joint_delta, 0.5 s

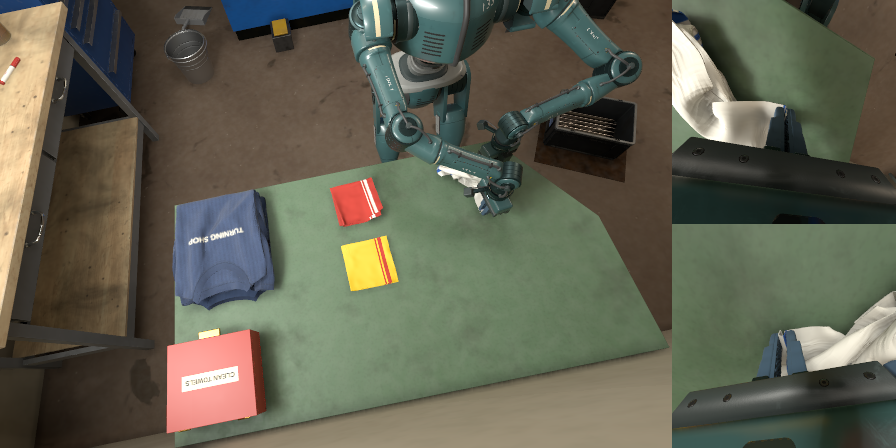R joints 71 -4 -95 58 76 -77 -32, 486 65 814, 0 0 -100, -99 -11 0, 9. L joints 62 41 -95 118 60 -80 94, 334 131 813, 1 0 -100, -23 97 0, 2. Torso joints 422. Base. Camera 875 -401 1843, -39 -1 -92, 17 98 -8

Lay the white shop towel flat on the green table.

R545530525558523454446497 L568530506562567470378498 B500500500
